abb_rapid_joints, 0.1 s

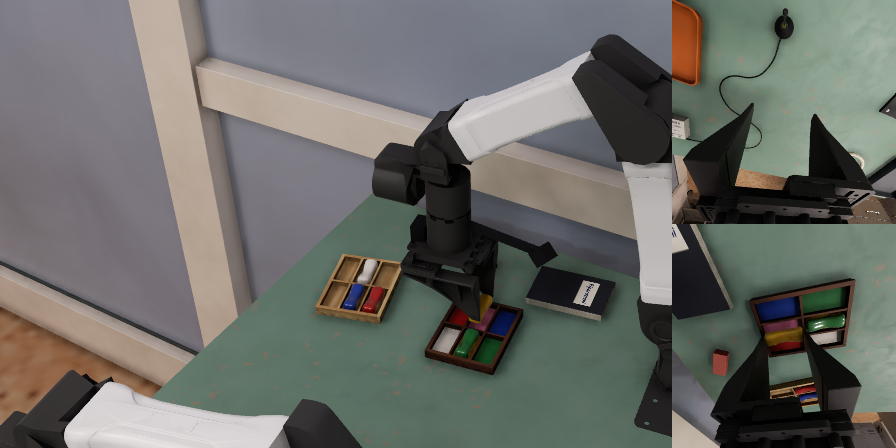R joints -1 11 111 58 89 -2, 325 -304 40, 0 1 -100, -3 100 1, 49. L joints 0 28 72 83 90 2, 398 296 114, -5 0 -100, -3 100 0, 75. Camera -78 725 1002, 41 -69 -60, -89 -45 -9
T_ROB_R: MoveAbsJ [-0.8,10.9,111.3,57.8,89.4,-2.5], vmax, fine, tool0;
T_ROB_R: g_MoveTo 48.6;
T_ROB_L: MoveAbsJ [0.3,27.8,72.2,83.0,89.8,1.8], vmax, fine, tool0;
T_ROB_L: g_MoveTo 75.0;

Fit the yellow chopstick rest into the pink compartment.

T_ROB_R: MoveAbsJ [-1.0,11.2,112.6,56.1,89.8,-2.1], vmax, fine, tool0;
T_ROB_R: g_MoveTo 44.0;
